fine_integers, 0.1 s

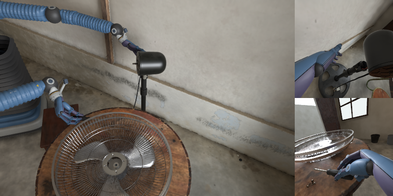R 655 -731 726, 73 -33 -60, -41 -91 1, 16, tips 15 26 145, 23 53 142, 6 60 143, -9 35 58. L 1045 -357 763, -11 -86 -49, -88 -15 45, 5, tips 62 -120 84, 26 -137 132, -5 -143 138, -21 -132 135. Camera 765 -1476 1616, 23 65 -73, 96 -29 5
65468,-73105,72561,25963,-5468,12916,1578,1462,2567,14515,2316,5317,14235,616,5972,14259,-895,3543,5806,104532,-35694,76287,17899,-11568,5449,488,6191,-12003,8367,2637,-13653,13242,-534,-14327,13803,-2063,-13217,13518

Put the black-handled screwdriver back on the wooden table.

65540,-74492,70613,25887,-5730,13036,105,1723,5151,14325,2179,4444,13913,572,4277,13398,-891,3461,5854,104530,-35712,76285,17893,-11567,5446,508,6155,-12075,8355,2634,-13657,13238,-493,-14287,13849,-2084,-13279,13545
